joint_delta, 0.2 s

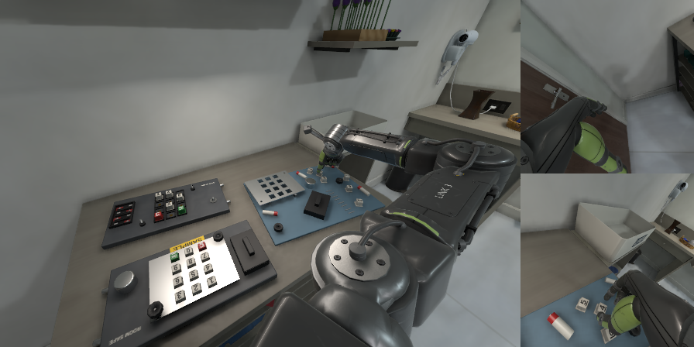R joints 73 114 -84 93 61 -60 86, 247 -746 45, 21 0 -98, -2 -100 0, 13, tips 15 27 124, 15 66 126, 6 43 74, -10 41 66, -22 39 59. L joints 16 87 22 110 88 -92 19, 384 444 227, 0 0 -100, -100 0 0, 96, tips 15 12 123, 21 -106 124, 4 -106 125, -13 -107 122, -28 -104 102. Torso joints 290. Base. Head -54 35. Camera 70 -72 476, 48 -66 -58, -81 -58 0

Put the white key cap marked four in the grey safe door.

R497497484500491512519501t500500500i500500500m500500500r500500500l501500499 B500500500
